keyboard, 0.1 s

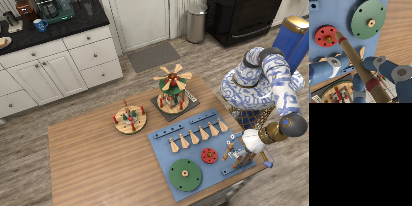R 249 771 334, -55 83 6, -82 -56 10, 21, tips 0 -26 146, 14 5 148, -13 6 148. Base. Camera 1033, -7 79 61, 100 8 0

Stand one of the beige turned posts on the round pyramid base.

> a13 f2 w9 x15
